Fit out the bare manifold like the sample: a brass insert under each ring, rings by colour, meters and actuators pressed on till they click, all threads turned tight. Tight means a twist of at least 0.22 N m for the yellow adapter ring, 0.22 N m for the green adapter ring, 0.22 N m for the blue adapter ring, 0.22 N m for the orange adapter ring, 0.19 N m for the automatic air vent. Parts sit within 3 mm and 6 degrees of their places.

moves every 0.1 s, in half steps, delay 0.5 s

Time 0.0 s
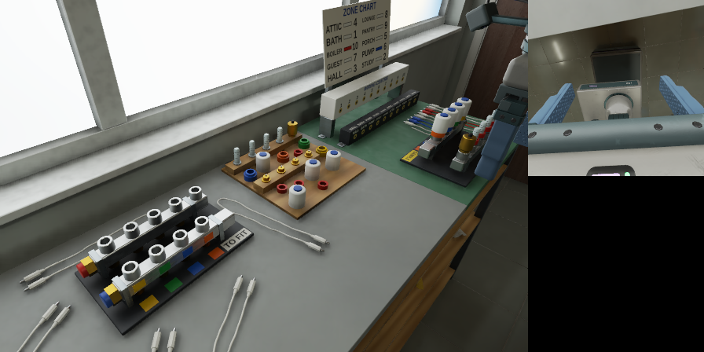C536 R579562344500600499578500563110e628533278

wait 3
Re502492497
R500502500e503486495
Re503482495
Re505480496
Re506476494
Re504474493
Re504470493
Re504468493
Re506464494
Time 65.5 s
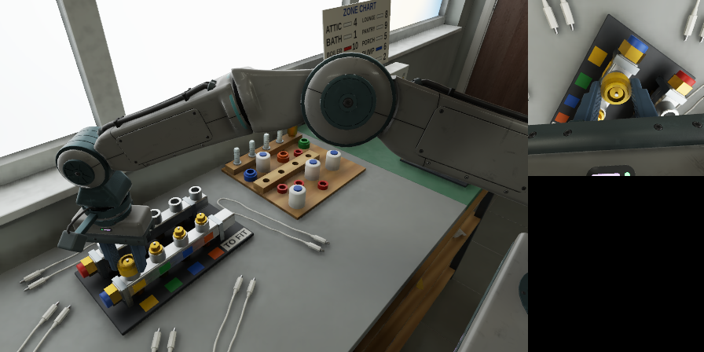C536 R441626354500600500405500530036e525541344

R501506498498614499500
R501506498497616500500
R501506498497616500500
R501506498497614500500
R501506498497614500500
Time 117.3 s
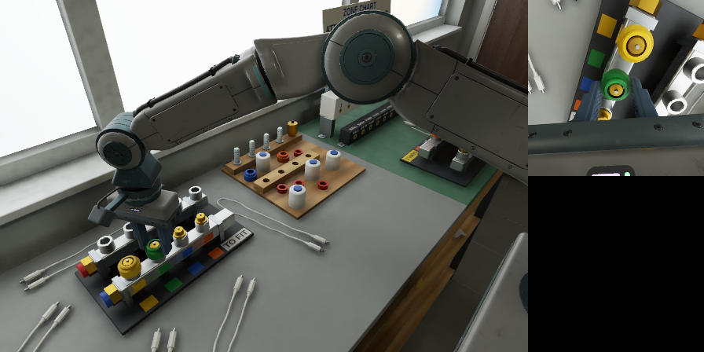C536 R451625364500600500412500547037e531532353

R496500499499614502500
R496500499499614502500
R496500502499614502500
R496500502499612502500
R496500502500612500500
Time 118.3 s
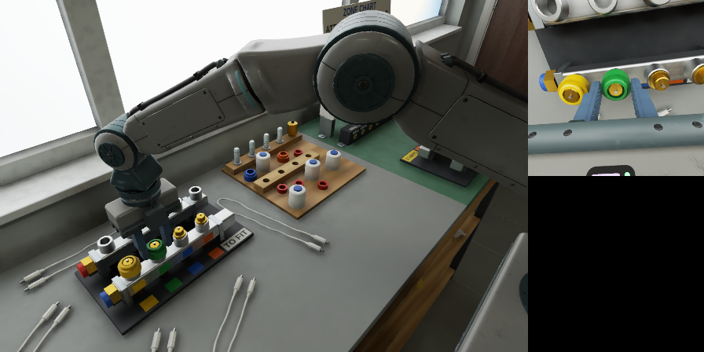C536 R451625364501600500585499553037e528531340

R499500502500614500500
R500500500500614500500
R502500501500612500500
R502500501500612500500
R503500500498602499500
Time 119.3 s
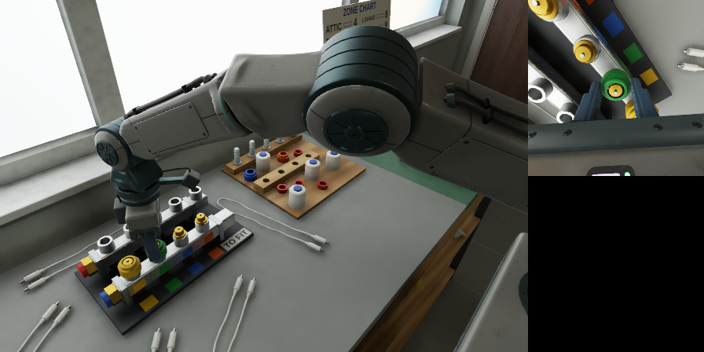C536 R450625364500600500507500400037e524533328

hold
hold
R501500498500502500510
R501500498500502500508
hold
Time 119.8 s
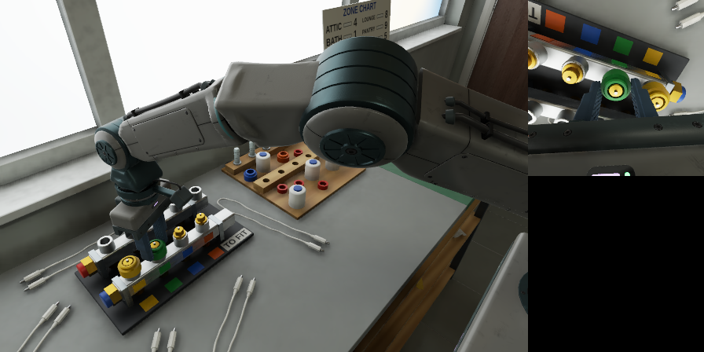C536 R450625365500600500465500406037e524535326

hold
R502496501
R503478502
R507458511500498500500
R522444543500482500500
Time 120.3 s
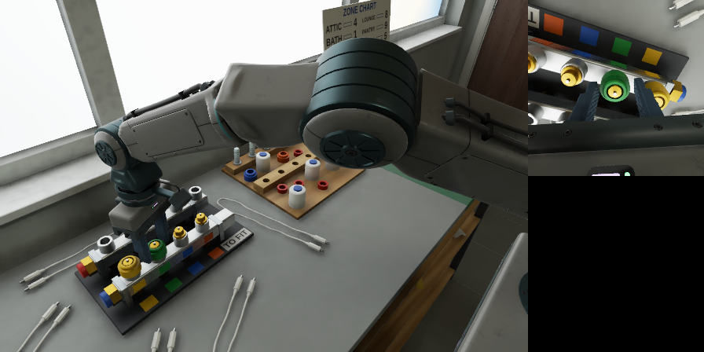C536 R450625364500600500464500407045e524535326

R538442578500460500500
R552452605500442500500
R558468614500428500504
R559482618500416500500
R560492618500410500500
R559500615500408500500
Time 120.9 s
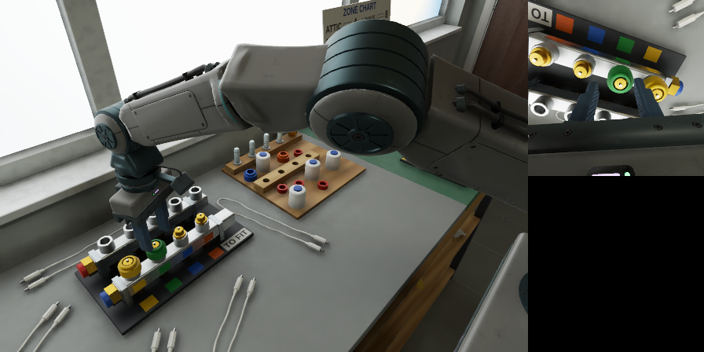C536 R453616370500600500473500404045e527528330

R557506611500408500500
R556510610502408501500
R556516610502408501500
R556524613500408500500
R558534614500412500500
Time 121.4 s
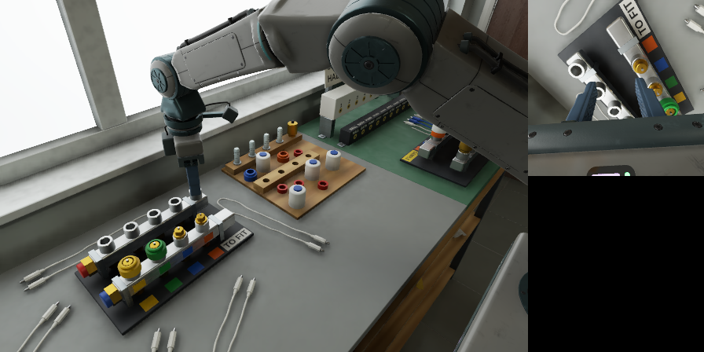C536 R469610401500600500543500410049e535523351

R554550609500422500500
R548558594502432501500
R530558562502452501500
R515548530501470498500
R505528509501486498500
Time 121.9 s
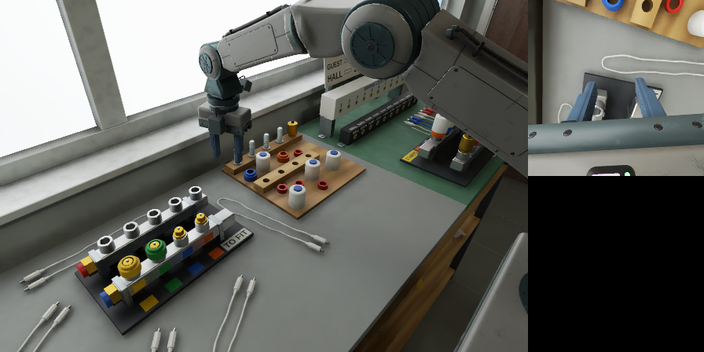C536 R484614431500600500596500473049e544531373

R502510504
hold
hold
R501522498
R503544500
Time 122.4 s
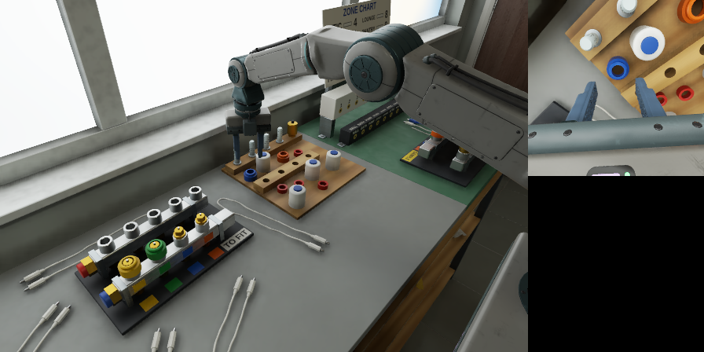C536 R493627448500600500598500518049e548543384

R503556500
R500554500
R498544499
R500530500
R500514500
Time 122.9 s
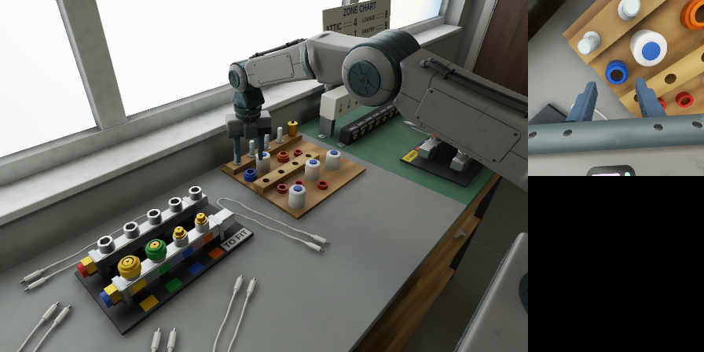C536 R493631448500600500598500519049e547546384

hold
hold
hold
R500500500500500500482
R500496500500498500500
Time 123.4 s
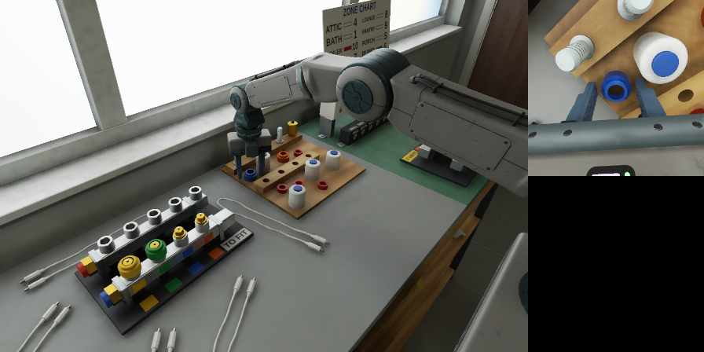C536 R493643448500600500598500519049e547552385

R500478497500496500500
R498454493500490500500
R490432480500460500493
R484422465500428500504
R480424454500410500500
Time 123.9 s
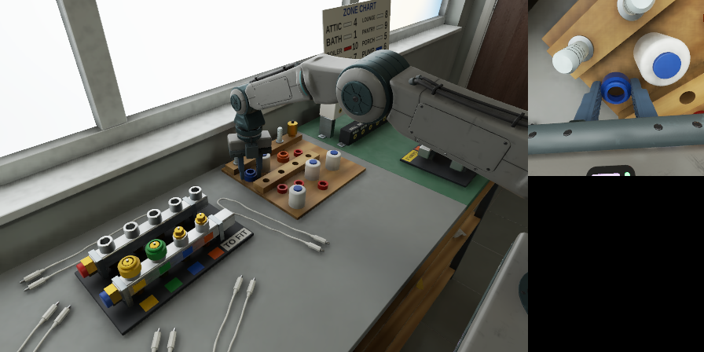C536 R493643448500600500598500519036e547552385

R478436450500408500500
R477450449500408500500
R477458449500408500500
R478464447501408498500
R477470449501408498500
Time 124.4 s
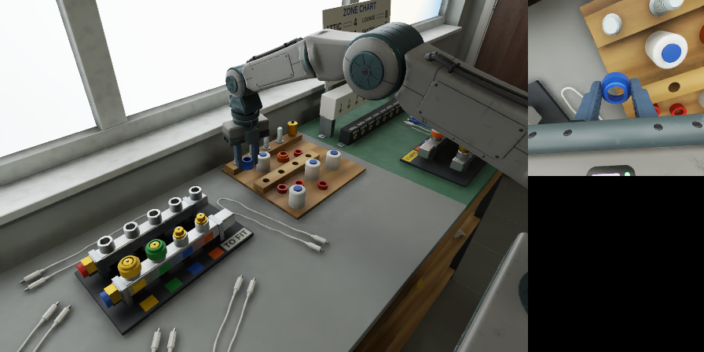C536 R491628443500600500584500554036e547541383

R475474447500406500500
R477476449498408499500
R478478450500408500500
R478482450500408500500
R478482450500408500500
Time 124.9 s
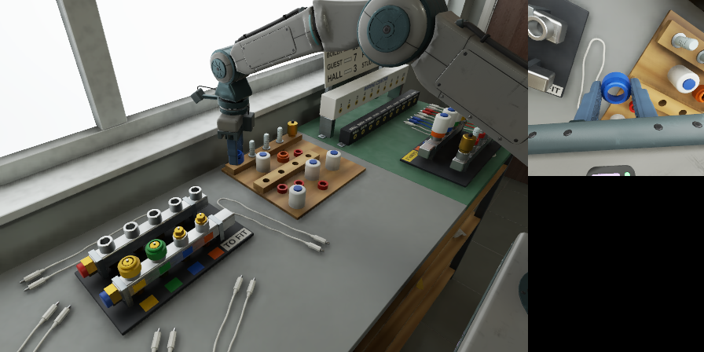C536 R484615428500600501506499600036e550526376

R477484449500408500500
R475488447500408500500
R475488447500408500500
R475490447500408500500
R475492445500408500500
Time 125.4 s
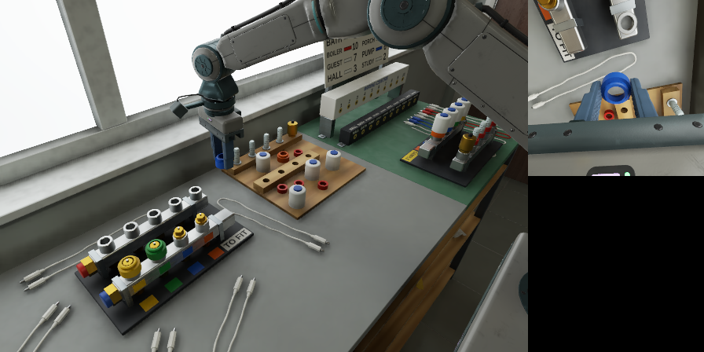C536 R478610414500600500428500569036e551521374

R475494442500408500500
R473498441502408501500
R473502438502408501500
R471508434500408500500
R468518431500408500500
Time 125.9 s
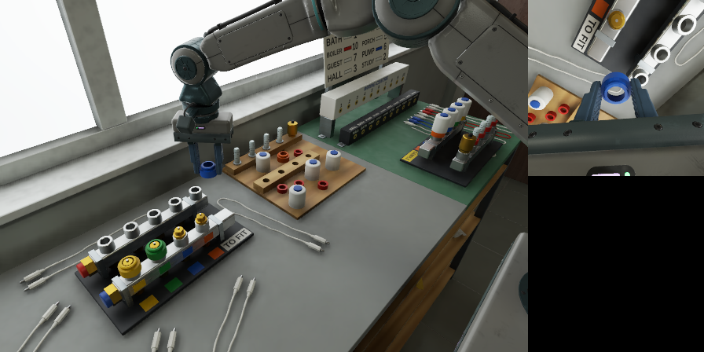C536 R472607401500600500400500499036e550520372

R468528431500412500500
R475536447500426500500
R486540469500446500500
R494528488500472500500
hold
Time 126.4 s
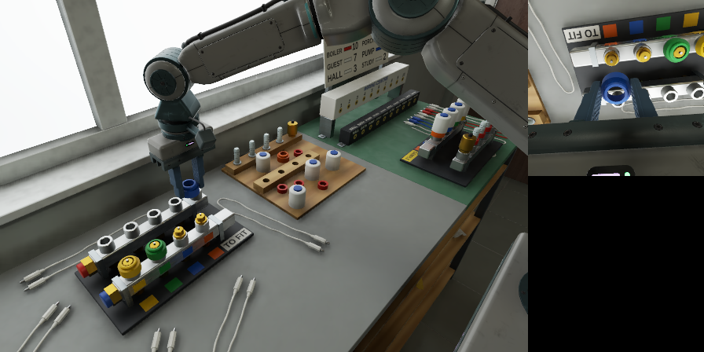C536 R463608382500600500442500419036e547522369

hold
hold
R501516498
R502530497
R501538498
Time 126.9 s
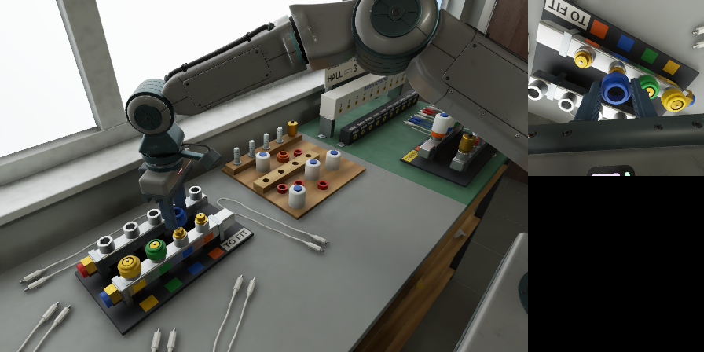C536 R460616374500600500480500402036e543527369

R500534500
R500530500
R500524500
R502514501
hold
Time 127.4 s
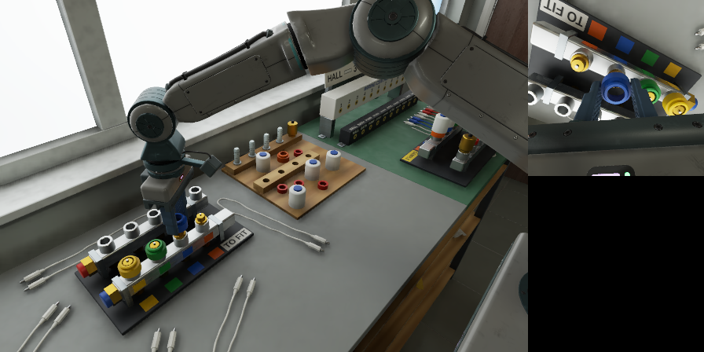C536 R460621374500600500479500402036e542529369

hold
R500506500500544500500
R500506500500590500500
R500506500500610500500
R500506500499612502500
R500506500499614502500
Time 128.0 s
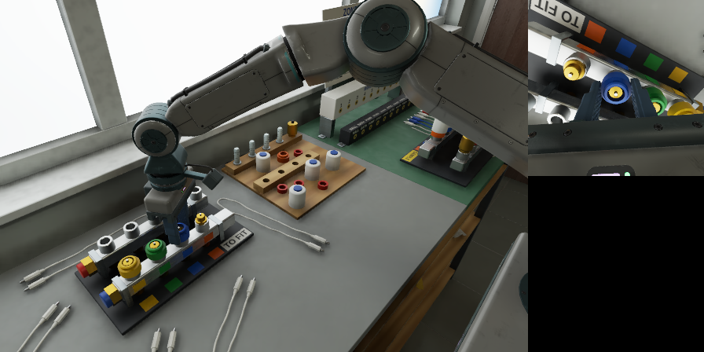C536 R460625374500600500479500402036e541531369

R500506500499614502500
R501506498499612502500
R501506498499612502500
R501506498499614502500
R501506498499614502500
